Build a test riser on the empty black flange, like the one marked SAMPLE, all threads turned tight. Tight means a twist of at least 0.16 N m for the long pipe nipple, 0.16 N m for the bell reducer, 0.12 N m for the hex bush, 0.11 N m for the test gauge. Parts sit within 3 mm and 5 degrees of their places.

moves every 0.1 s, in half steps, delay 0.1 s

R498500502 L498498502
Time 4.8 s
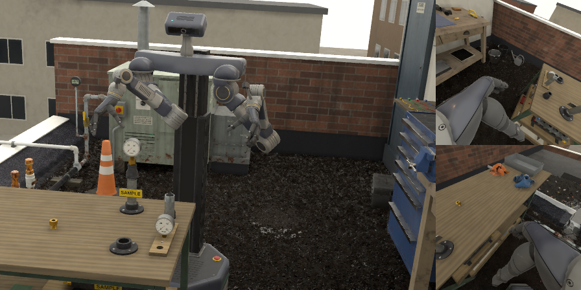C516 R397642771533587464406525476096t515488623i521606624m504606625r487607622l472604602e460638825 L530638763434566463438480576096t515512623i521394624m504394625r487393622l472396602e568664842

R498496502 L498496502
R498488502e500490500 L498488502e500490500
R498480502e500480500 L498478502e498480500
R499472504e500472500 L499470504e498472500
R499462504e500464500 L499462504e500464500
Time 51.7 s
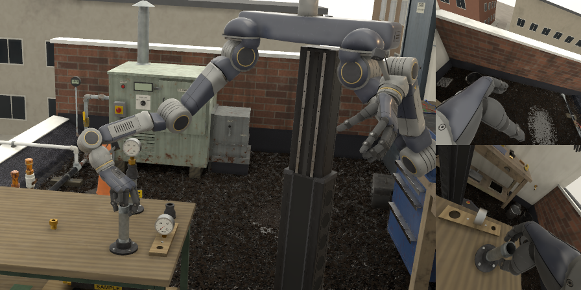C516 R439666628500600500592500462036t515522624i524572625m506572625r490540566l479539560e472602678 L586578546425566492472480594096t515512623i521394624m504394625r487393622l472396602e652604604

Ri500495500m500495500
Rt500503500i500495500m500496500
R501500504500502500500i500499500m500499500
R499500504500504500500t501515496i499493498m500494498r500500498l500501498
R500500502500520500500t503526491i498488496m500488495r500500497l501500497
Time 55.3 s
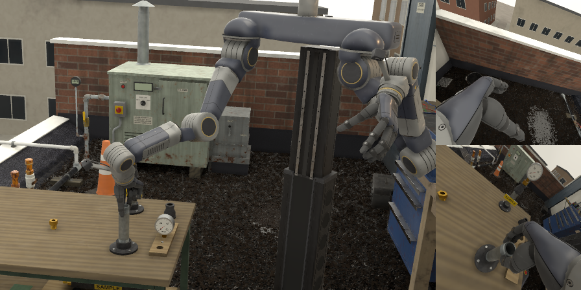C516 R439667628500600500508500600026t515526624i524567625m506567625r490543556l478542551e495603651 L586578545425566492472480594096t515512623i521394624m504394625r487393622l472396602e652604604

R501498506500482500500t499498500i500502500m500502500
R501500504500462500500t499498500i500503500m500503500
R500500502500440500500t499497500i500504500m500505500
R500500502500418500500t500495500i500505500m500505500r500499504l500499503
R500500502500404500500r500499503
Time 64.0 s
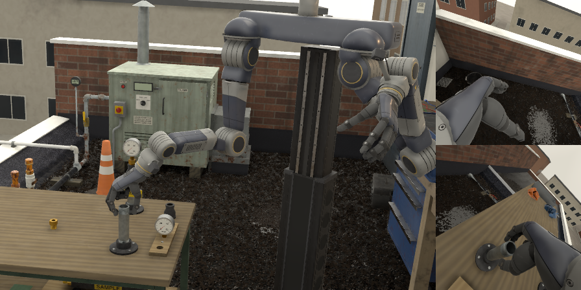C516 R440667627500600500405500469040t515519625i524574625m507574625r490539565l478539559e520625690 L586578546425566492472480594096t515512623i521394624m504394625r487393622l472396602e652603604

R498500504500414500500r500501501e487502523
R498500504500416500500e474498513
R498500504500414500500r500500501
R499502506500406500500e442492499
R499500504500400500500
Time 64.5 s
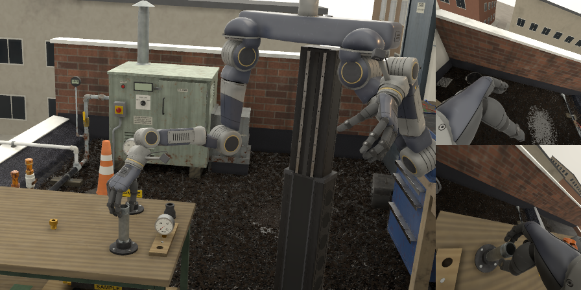C516 R440667627500600500459500409040t515519625i524574625m507574625r490540566l478540559e512624693 L586578546425566492472480594096t515512623i521394624m504394625r487393622l472396602e652603604

R498500504500398500500
R500498502498396500500
R500498502498396500500
R499498504500398500500
R500498502500398500500
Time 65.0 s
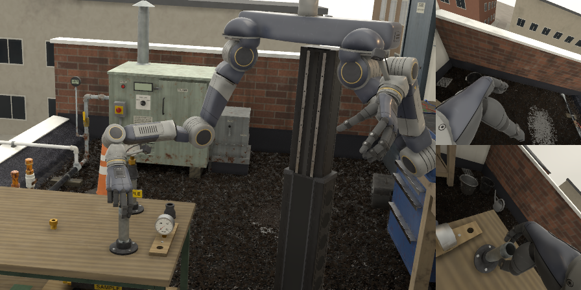C516 R439667628500600500552500415040t515519625i524574625m507574625r490540566l478540559e487615688 L586578546425566492472480594096t515512623i521394624m504394625r487393622l472396602e652603604

R502498502500402500500
R502498502500422500500
R502498502500446500500
R502498502500472500500
hold
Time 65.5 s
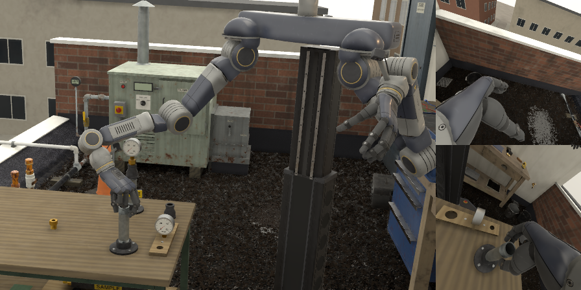C516 R439667627500600500592500462040t515519625i524574625m507574625r490540566l478540559e473602678 L586578545425566492472480594096t515512623i521394624m504394625r487393622l472396602e652604604

hold
hold
Rt500506500i500495500m500495500
Rt500513500i500489500m500488500
Rt500509500i500491500m500492500
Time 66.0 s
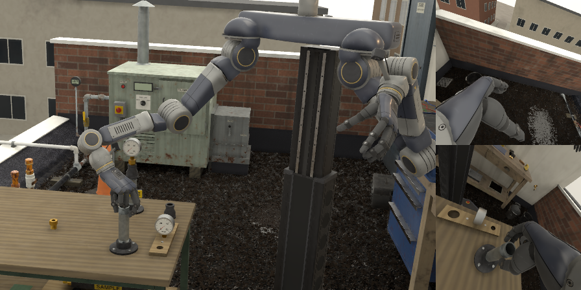C516 R439667628500600500592500462030t515524625i524569625m507569625r490540566l478540559e473602678 L586578546425566492472480594096t515512623i521394624m504394625r487393622l472396602e652604604

Rt501510497i499497499m500497498r500500499
R502498502500502500500t502524491i498492497m499492495r500500497l500500498
R502498502500508500500t504537484i498485494m499485492l501500497
R502498502500526500500t504537484i498483494m499484493r500500497
R504498501500550500500t504538484i498481494m499482493r500500497l501501498
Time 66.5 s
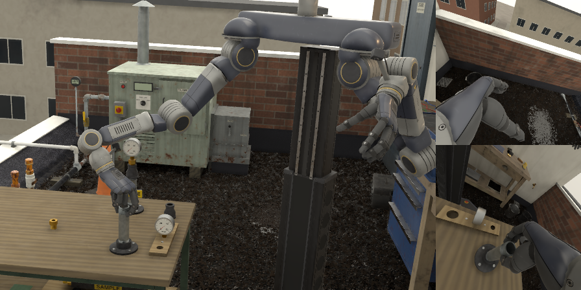C516 R439667628500600500589500454024t515528624i524567625m506567624r490540563l479540557e474604680 L586578546425566492472480594096t515512623i521394624m504394625r487393622l472396602e652604604

R504498501500576500500r500500497l500500498
R502498500500596500500t505537483m500482493r500500497l500500498
R502498500498606500500r500500497l500500498
R502498500500608502500t505536484i497483494m500483493l500501498
R502498500500606500500
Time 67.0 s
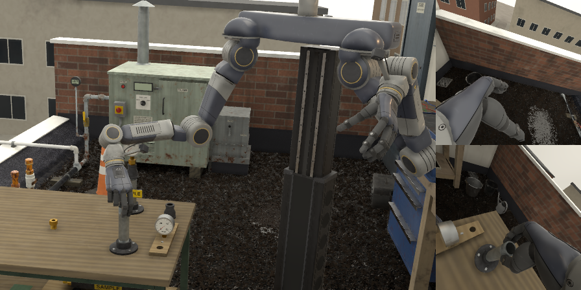C516 R439667628500600500521500402024t514528624i524566625m506567625r490540559l479540553e496620690 L586578546425566492472480594096t515512623i521394624m504394625r487393622l472396602e652603604

R502498500500606500500t505534485i497483494m499484493r500501498l500501498
R500498500500606502500t505533486i498484494
R500498500500602502500
R500498500500596500500t504532487i498484495m500485494r499501499l500501499e554508503
R500498500500590500500
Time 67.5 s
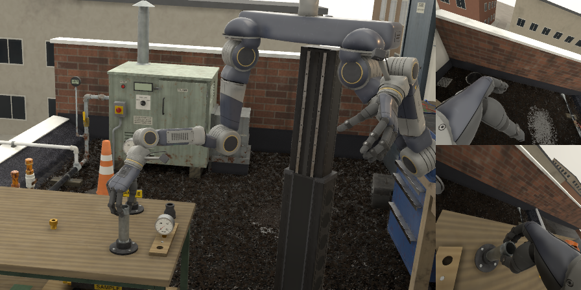C516 R439667628501600500431501427024t515528624i524566625m506567625r490541557l478541551e517625693 L587578546425566492472480594096t515512623i521394624m504394625r487393622l472396602e652603604

R500498500500586502500e520500488
R500498502500586500500t505533487r500502499
R500498502500586500500e495496463
R500498502500594500500t505532487
R500498502500602500500t504532487
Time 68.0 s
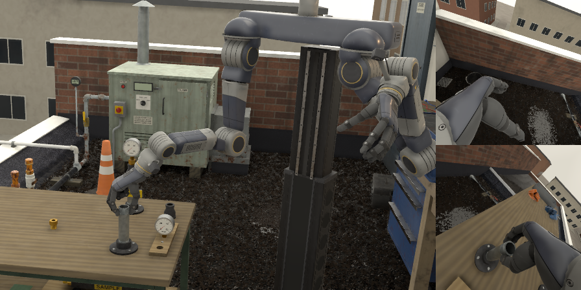C516 R439667628500600500400500502024t514528624i524567625m506567625r490543556l478542551e518624686 L586578546425566492472480594096t515512623i521394624m504394625r487393622l472396602e652603604

R500498502500608500500
R499498504500606500500t507531488i497485495
R501498506502586498500
R501496506500562498500t513529489i497486495
R501496506500536500500
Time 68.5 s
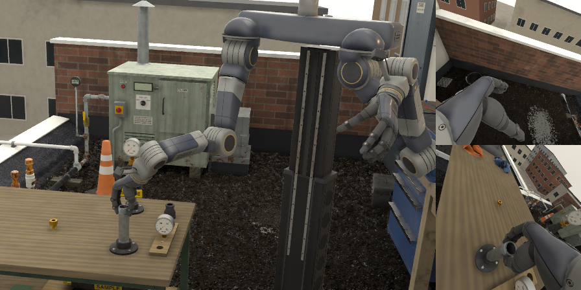C516 R439667627500600500434500575022t507529623i525566625m506567625r490543556l478542551e509618667 L586578545425566492472480594096t515512623i521394624m504394625r487393622l472396602e652604604

R501496504500514500500t516528489m500486494
hold
Rt516528490
Rt512523492i497488496m499491496
Rt505509498i499495499m499496499
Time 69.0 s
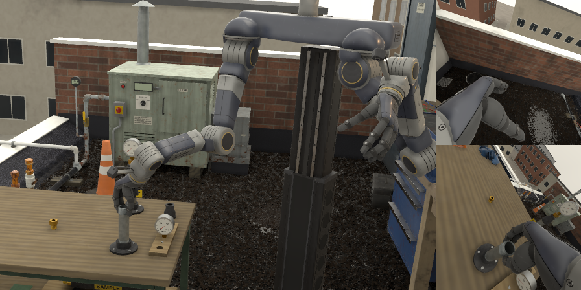C516 R440667628500600501439500579022t510529624i525567625m507565624r490543556l478542551e509617666 L587578546425566492472480594096t515512623i521394624m504394625r487393622l472396602e652603604

R498498500498500500500t500499500i500501500m500501500
Rt500498500i500502500m501502500
Rt501497500i500503500m501503500
R500498502500498500500t501497500i500504500m500504500
R500500502500496500500t503488500i499511500m500512500r500499502l500500502
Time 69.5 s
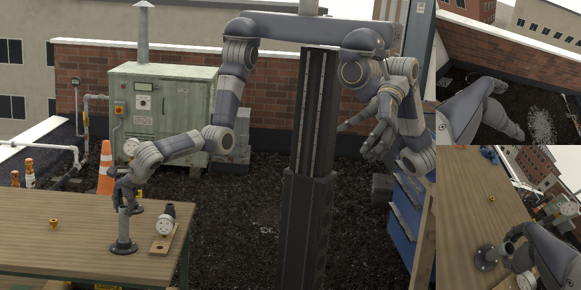C516 R439667628500600500438500579030t509525624i525570625m507569625r490543556l478542551e509617666 L586578546425566492472480594096t515512623i521394624m504394625r487393622l472396602e652603604

R500498502500480500500t504486500i499512500m500514500r500498506l501498505
R502496502500458500500t504489500m500510500r500499505l501496505
R501496504500430500500t503495500r500497504l501498505
R499498504500410500500i499501500r500498504l500500503
R499496504498402500500l500500503
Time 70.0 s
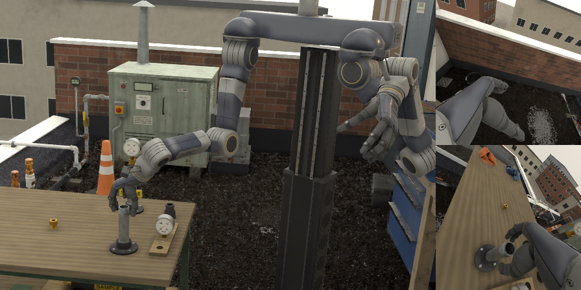C516 R439667628500600500408500540056t514511624i524582625m507582625r490539563l479539557e514622678 L587578545425566492472480594096t515512623i521394624m504394625r487393622l472396602e652604604

R501494504498402500500
R500478502500428502500r500501502
R500458502500458502500
R501444506500468500500
R506440515500468500500
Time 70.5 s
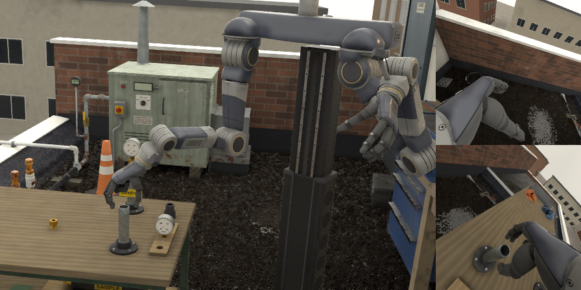C516 R439658628500600500402500480056t514511624i524582625m507582625r490540566l479539559e519625688 L586578545425566492472480594096t515512623i521394624m504394625r487393622l472396602e652603604

R516456534500466500500
R525478556500464498500
R529498570500464498500
R531510572500464500500
R531520570500464500500
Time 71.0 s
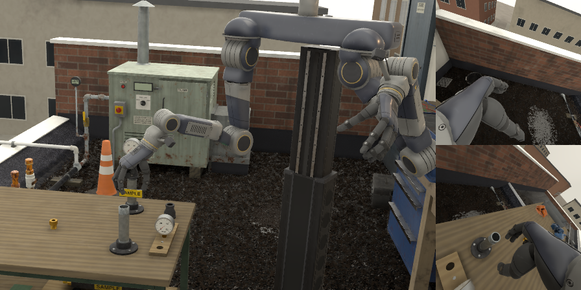C516 R446653642500600500414500449056t514511624i524582625m507582625r490540566l479539559e528625699 L587578546425566492472480594096t515512623i521394624m504394625r487393622l472396602e652603604

R532524569500464500500
R532528569500464500500
R532528569500464500500
R531530570500464500500
R531530570500464500500
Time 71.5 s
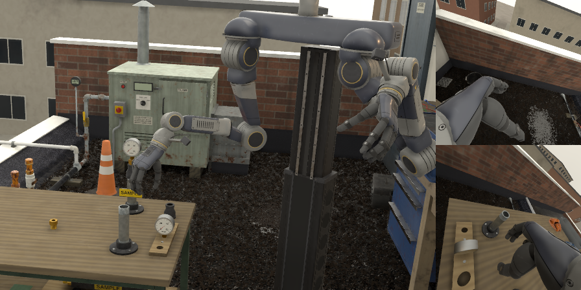C516 R455661661500600500436500423056t514511624i524582625m507582625r490540566l479539559e541622707 L586578546425566492472480594096t515512623i521394624m504394625r487393622l472396602e652603604

R532530569500464500500
R532530569500462500500
R532530569500462500500
R532528569500464500500
R532528569500464500500
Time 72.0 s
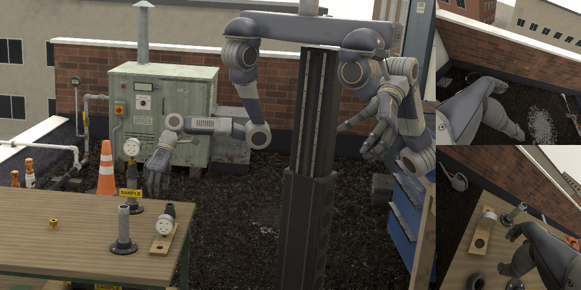C516 R463669679500600500466499406056t514511624i524582625m507582625r490540566l479539559e545621708 L586578546425566492472480594096t515512623i521394624m504394625r487393622l472396602e652603604

R532530567500464498500
R525524556502470498500
R517516540502478500500
R511510524500488500500
R505504511
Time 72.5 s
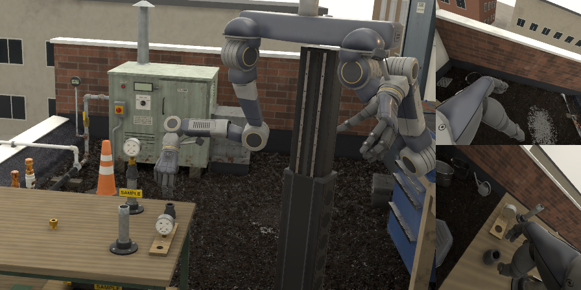C516 R470674692500600499489499401056t514511624i524582625m507582625r490540566l479539559e543622706 L586578546425566492472480594096t515512623i521394624m504394625r487393622l472396602e652603604

hold
R500500502
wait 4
R499500504
hold
R500500502
